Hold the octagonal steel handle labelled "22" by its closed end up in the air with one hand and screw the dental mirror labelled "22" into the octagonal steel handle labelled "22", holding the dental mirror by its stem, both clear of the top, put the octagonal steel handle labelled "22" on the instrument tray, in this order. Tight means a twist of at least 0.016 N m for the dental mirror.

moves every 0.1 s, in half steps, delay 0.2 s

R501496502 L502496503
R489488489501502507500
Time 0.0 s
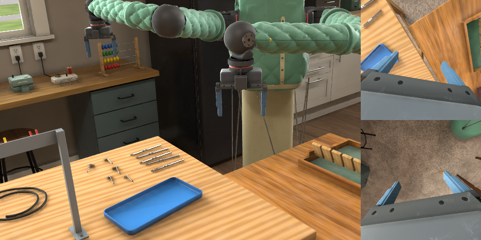C521 R402590703500600500599500485110e485541611 L534601520500600500599500485110e645560580

R467474468502504519500
R437454440504506535500
R411434415505508549500
R397424398506508556500
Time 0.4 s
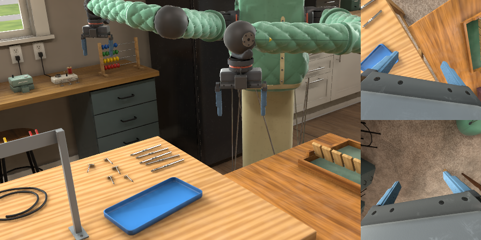C521 R394585696487599502598513482110e489543609 L534601520500600500599500485110e645560580

R397424398504508558500
R393424396504506560500
R398426399504504560500e539578482
R397424395505502562500
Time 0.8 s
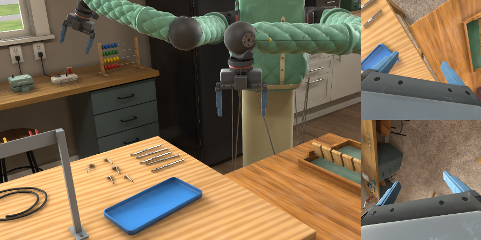C521 R372570674449586508583551478110e500555604 L533601520500600500599500485110e645560580

R399422394504500563500
R400424393502498564500
R404426390503496566500e491608507
R405428389505494568500e483608514
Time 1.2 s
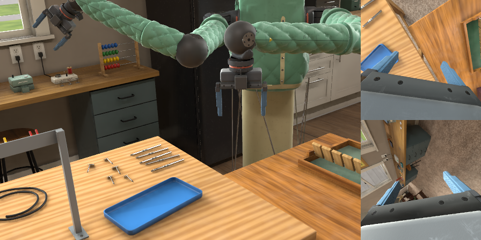C521 R351554651418556510553582480110e502571603 L534601520500600500599500485110e645560580

R407428385504490570500e466616524
R409432378506484572500e444626539
R413436370508480575460e422632556 L502498503500500500460
R423444372510474574460 L498500507498502501460
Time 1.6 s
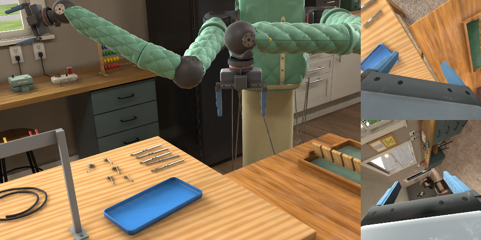C521 R331540626401511505510598485110e495592607 L534601520500600500599500485110e645560580

R435454375511470573460 L491504512498506504460
R452470390513468566460e364632632 L484506515498512504460
R470484404516466556460e361614650 L482508519497514505460
R482492415518466549470 L479510522497514505500
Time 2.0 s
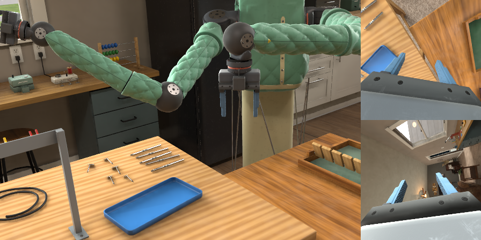C521 R316532600408463486464593489058e471619627 L531602522498600499598501480070e645561580

R492500422522466544500 L480512520495516507500
R502510428522464538500 L480510520495516507500
R508518433524464537500 L480512520497516505500
R517528434530462535500e387468644 L476512521498516507500
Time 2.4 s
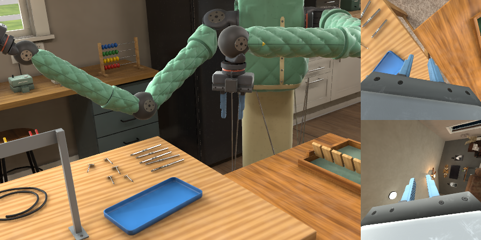C521 R314533582430441460440579489028e444632659 L526605526494600496595504469038e646564580

R527538433537460534500e402450628 L474514523495516507500
R537548438542458534500e416436609 L474514523495516507500
R553562438547456531500e424424600 L473514527493518508500
R566576441553454529500 L469516529493520508500
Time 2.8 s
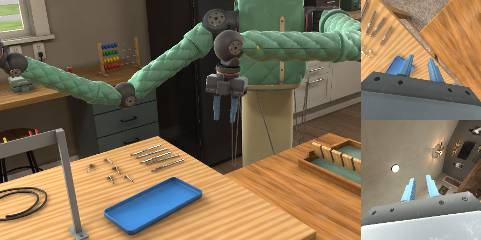C521 R319541567460441431426566487028e423625687 L521609530490599494591507458038e645567580

R579588448561456529500 L468520530493522508500
R586594458564458526500 L467518529492522506500
R590598465566464522500 L468518527491522507500e471518502
R595598472566468522500 L467516529491522507500e475518504
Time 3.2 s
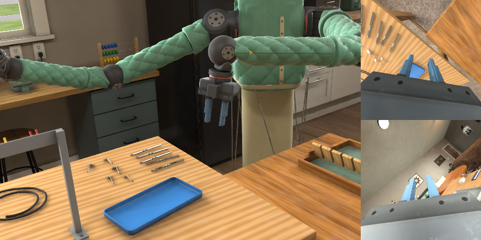C521 R335560554495470405418555487028e410606707 L513613536483598491582509444038e644571580

R600600478567470521500 L467518529491522507500e475520504
R599594483566474519500 L468516527491520507500
R603598485567476521500 L468520530491520507500
R600590488566480522500 L467516529489520506500
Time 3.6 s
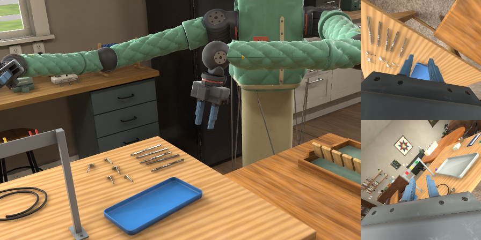C521 R355582548517517403412548493028e405591713 L506618542477596487572508431038e642574580

R603590488566482522500 L468518530489522506500
R601584489563486522500 L468518530489522506500
R605582491561486523500 L468518530489520506500
R605582491561488523500 L466518532489520506500
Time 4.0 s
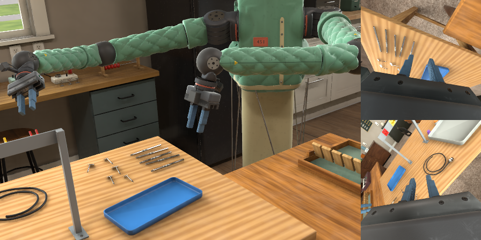C521 R376602545522561424406535501028e405585707 L498622548470594484560505420038e639577581

R605578491563490525500 L468522530489518506500
R607574490561490526500 L467530529491514505500e466524509
R607568490558492528500 L471538528494510502500e466520509
R596566493552492528500 L474536525e465524510
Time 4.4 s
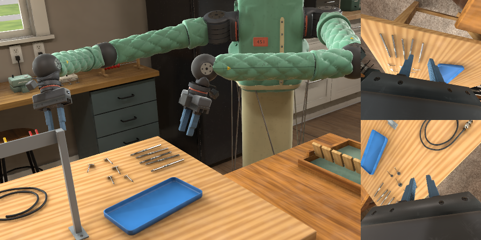C521 R398620543513591460401516505028e409584691 L491628554465592481549501413038e636581582

R566568497536494517500 L482534519
R536566497520498510500 L487524515
R514558502 L491516512
R507540502 L495508509
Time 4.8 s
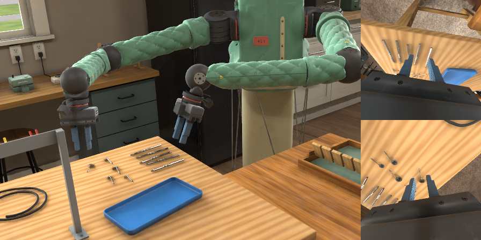C521 R412635542500599487400500503028e415586677 L486636557464592481547500412038e631584583

R502518503 L499502506
L501500504
hold
R501496502
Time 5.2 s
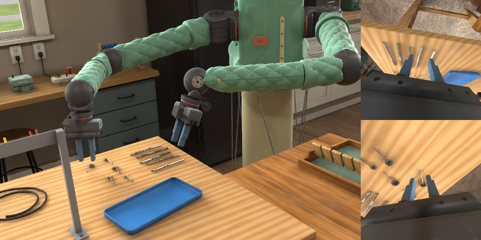C521 R413641542500599487400500503028e416588676 L485638558464591481547500412038e631586583

L501496502
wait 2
L504496502
R504494502 L505494503
R505492503 L505492503
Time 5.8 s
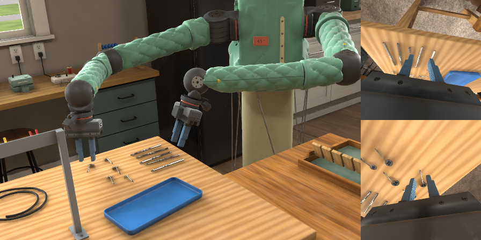C521 R412641542500599487400500503028e416588676 L485638558464592481547500412038e631586583

hold
hold
hold
R501504502500500500484 L498510501498500501484
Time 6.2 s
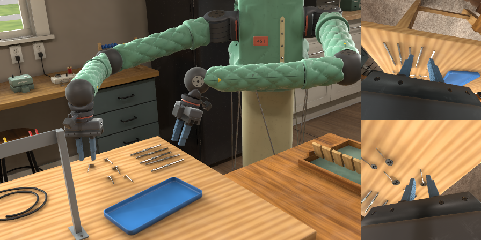C521 R413640542500599487400500503028e416588677 L485637559464591481547500412038e631585583

R500512503 L494522499
R500516503 L494528499
R501516502 L494526499
R501516502 L496528498
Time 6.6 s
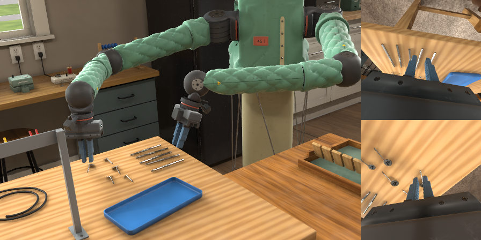C521 R412643542500599487400500503012e416589677 L484641558464591481547500412022e630588584

R501514502 L498526497e481518508
R503512500 L499518498
R503506500 L500508503
R501502502 L500502503
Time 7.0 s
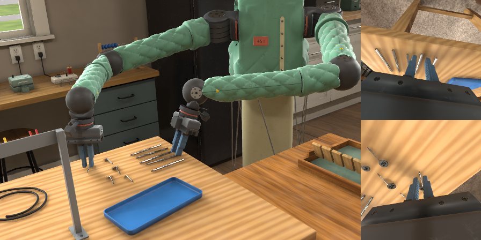C521 R412647542500599487400500503012e416590677 L483647557464591480547500412022e629590584

R502498503
hold
hold
hold
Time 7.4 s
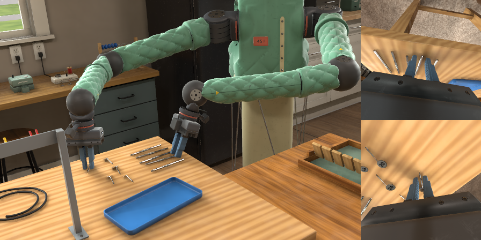C521 R412648542500599487400500503012e416590677 L483648558464591480547500412022e628591584

L502498503
L502500503
hold
hold
R501500502 L503498500
R501502502500500500488 L503498500500500500478
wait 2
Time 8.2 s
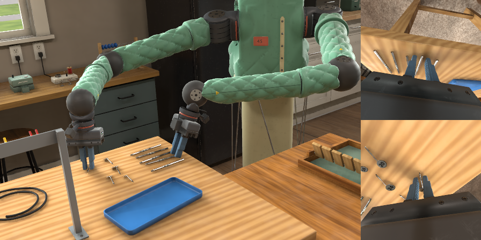C521 R412649542500599487400500503012e416591677 L483648558464591481547500412023e629591584

hold
L501498502
hold
hold
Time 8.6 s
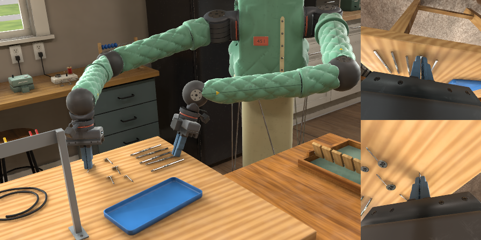C521 R412648542500599487400500503001e416590676 L483648558464591480547500412005e628591584

R502502503500500500511
R502498503501500502500
R502500503508500501500
R504498502514500499500
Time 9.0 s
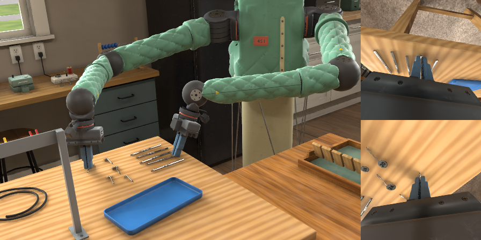C521 R412648542499599487400500503012e416590676 L483648558464591480547500412005e628591585

R504498502517500499500
R502498503514500499500 L504498502
R501498504
R502498503503500500500
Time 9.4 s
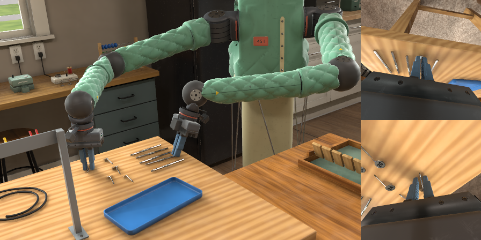C521 R412649542500600498400500503012e419590671 L483648558464591480547500412005e628591584

L501498502
R504496502
hold
R501496502500500500488
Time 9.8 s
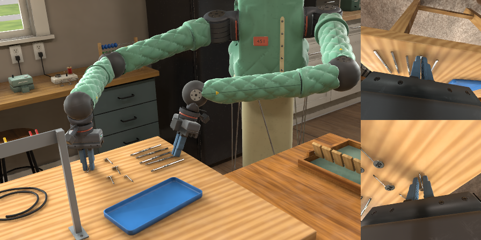C521 R413649542500600499400500503012e419590670 L483648558464591480547500412005e628591584

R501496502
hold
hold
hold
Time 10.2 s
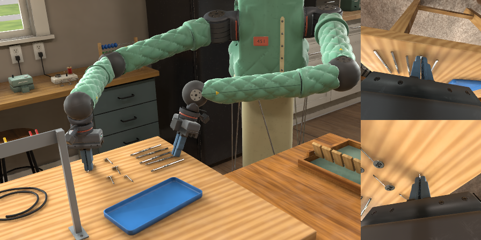C521 R413649542500600499400500503002e419590670 L483648558464591480547500412005e628591584

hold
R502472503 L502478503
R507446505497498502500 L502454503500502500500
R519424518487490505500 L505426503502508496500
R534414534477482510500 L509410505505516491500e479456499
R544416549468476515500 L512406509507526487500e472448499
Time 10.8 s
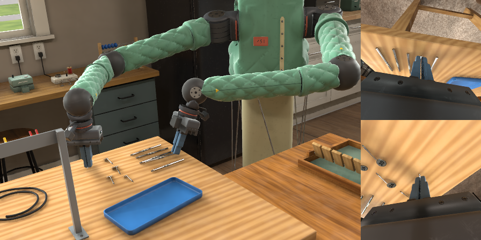C521 R413645543500600499400500503002e419588671 L482645558464591481547500412005e629589584

R550424555465472517500 L513410510508532484500
R550432555465472517500 L515418509509534483500
R554432552465472520500 L515414506512536483500
R554432552466472522500 L516414508513536485500
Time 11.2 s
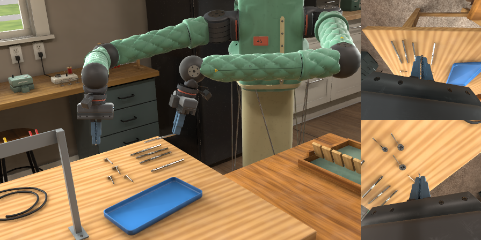C521 R422626553490596474402486486002e408582695 L485624559471595492528501404005e626575583

R554430556467472526500 L516412510513536485500e456456512
R554428556468474527500 L516412510513534487500e454456513
R554426556467476529500e488476573 L516412510514534489500e453460514
R553428555469478529500 L516416508514534489500
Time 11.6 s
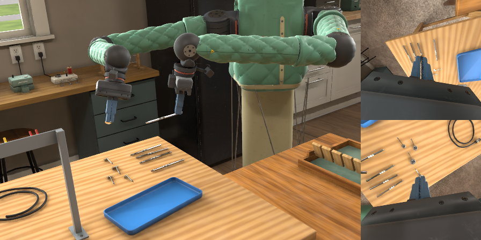C521 R433613564482584449411464473002e403577715 L488606561482598508502508400005e620565584

R553428555471478531500 L515414509515536490500
R553432558470480533500 L517416509518536491500
R553428558469482535500 L516414510519534492500e444448526
R556424558470482536500 L516410510518534494500e444424529
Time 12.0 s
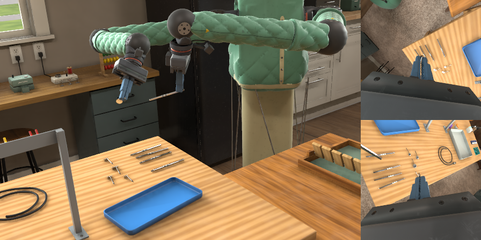C521 R444598576475565428427439470002e402571730 L491589562493597523477520405005e613557587

R554426556472484535500 L513414510516534495500e444418536
R553434545475490530500 L505430513516528498500e439436535
R548448529481492525500 L496450518513520497500e440454537
R542464502488496514500 L488474520509512498500e445466533
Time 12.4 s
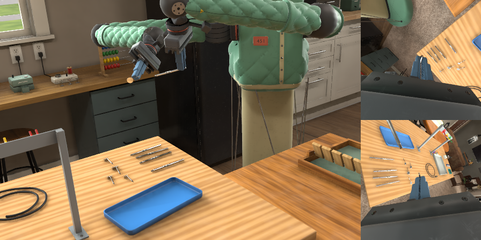C521 R455583588471540413449417479002e402568741 L493571564505593536456534417005e606541592

R533480487 L482494519e455478527
R525488486498500501500 L487502513
R515492493
R507494499
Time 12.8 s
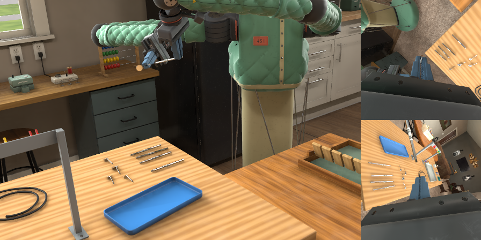C521 R462577588470531410456411484002e402570735 L489567568509591540450539422005e601534596

R506494501
L504496505
hold
hold
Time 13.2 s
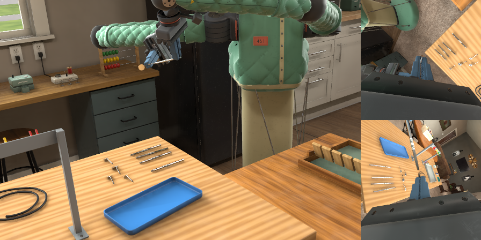C521 R464576588470531410457411484002e402570734 L489567568508591540450539422005e601534596

hold
hold
R504496502501502502500
R506496501503506500500 L504496502
R504496499503506500500
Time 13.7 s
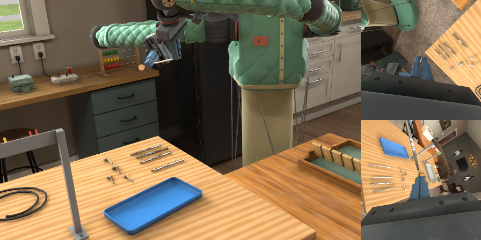C521 R464576588470531410457411484002e402570734 L489567568508591540451539422005e601534596

R504496499504506502500
hold
R504496502501502502500
R504496502500502500500
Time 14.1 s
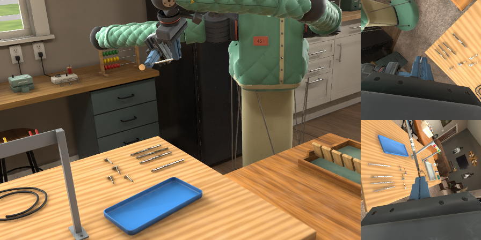C521 R464576587466533412457411483002e402571730 L489567568509591540451539422005e601534596

hold
R503496500
hold
hold
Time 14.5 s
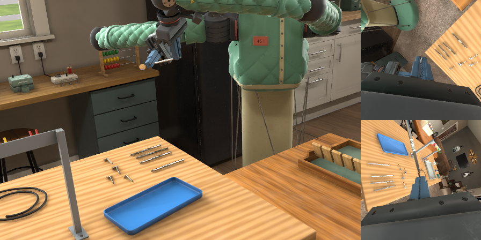C521 R464576587465533413457411484002e402571729 L489567568508591540451539422005e601534596

hold
R504494502
hold
R504494499
hold
R504496499
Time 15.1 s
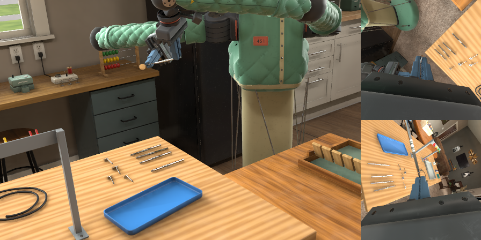C521 R464576587465533413457411484002e402571729 L489567568508591540451539422005e601534596

R506496501
hold
hold
R503496500
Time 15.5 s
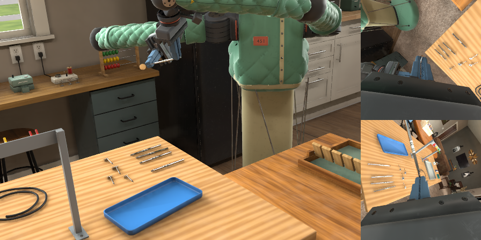C521 R465576586465533413457411484002e402572728 L489567568508591540451539422005e601534596

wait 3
R504496502506498495500 L502498503495502504500
R504496502514496489500 L504498505489504509500
R504496502524492481500 L504496505484506515500
R504496502530490477500 L505496503479508519500
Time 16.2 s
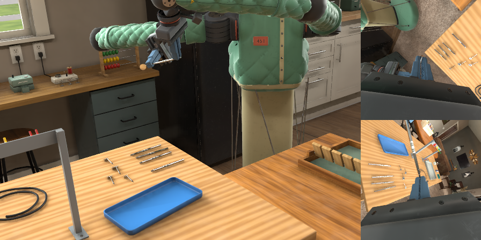C521 R465576586467537413455413480002e402571728 L489567568507592538449536422005e604533595

R504496502533490474500 L504496505476508519500e527490492
R504496502530490474500 L502496503476508519500
R501498502532490473500 L502496503476510519500
R502498503533488474500 L502498503476510519500
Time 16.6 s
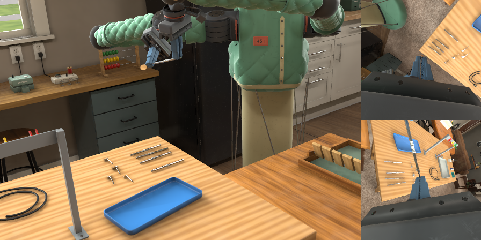C521 R465576587481560422443428459002e402569727 L490567568496597523442516420005e614530592

R504496502533488474500 L502496503476508519500
R504496502532490473500e502496470 L504496502475508520500e532494493
R504496502532490473500 L504496502478510520500
R505496503533488474500 L504496505478510520500
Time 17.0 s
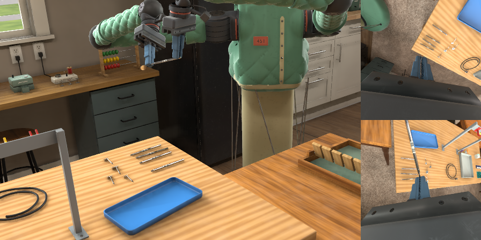C521 R465577587501579438436453439002e402568723 L489567568484598505437494423005e624527590

R504496502533488474500 L502498503476510519500
R504496502533490474500 L502498503476508519500
R502498503532490473500 L502498503478508520500
R504498502532488473500 L502496503476510519500e528506493
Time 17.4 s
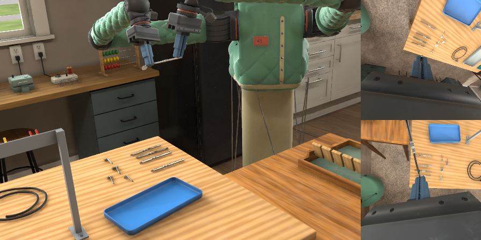C521 R466576587521589459435482426002e403569716 L490567568470595490434472430005e633526588

R504496502533488474500 L504496502476510519500
R505496503533490474500 L504496502476508519500
R505498503533490474500 L504498502478508520500
R502498503531490475500 L502496503478510520500
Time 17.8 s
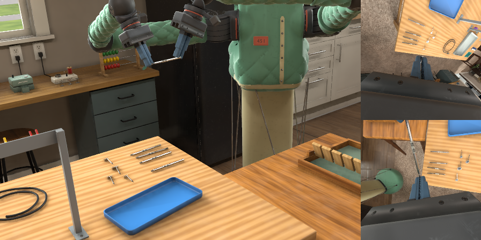C521 R466576587542589484441513420002e404570707 L490567568456586476436451441005e642526587

R502496503533488474500 L502496503478510520500
R502496503533488474500 L502498503476510519500e521516494
R504496502532488473500 L504498502476510519500
R505496503532490473500e514514453 L502496503478508520500
